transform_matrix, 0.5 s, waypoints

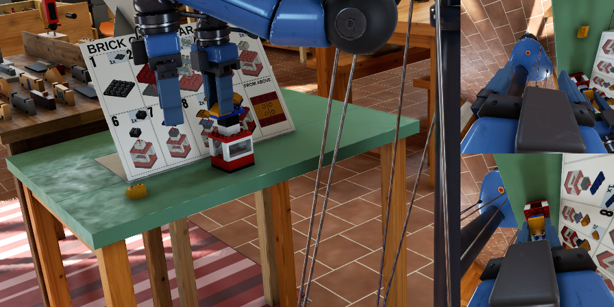R 366 31 132, 0 0 -100, 96 -29 0, 31. L 281 260 199, 0 -1 -100, 73 -69 0, 94. Base. Camera -399 967 460, 59 -73 -34, -80 -60 -10
right matrix: 0.295 0.956 0.004 0.366 0.956 -0.295 -0.002 0.031 -0.001 0.004 -1.000 0.132; gripper: 0.031
left matrix: 0.686 0.727 -0.002 0.281 0.727 -0.686 -0.005 0.260 -0.005 0.002 -1.000 0.199; gripper: 0.094
base: 0.000 0.000 0.000

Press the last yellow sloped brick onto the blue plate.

right matrix: 0.295 0.956 0.005 0.366 0.956 -0.295 -0.001 0.031 0.000 0.005 -1.000 0.134; gripper: 0.043
left matrix: 0.693 0.721 -0.001 0.281 0.721 -0.693 -0.005 0.259 -0.004 0.003 -1.000 0.198; gripper: 0.054
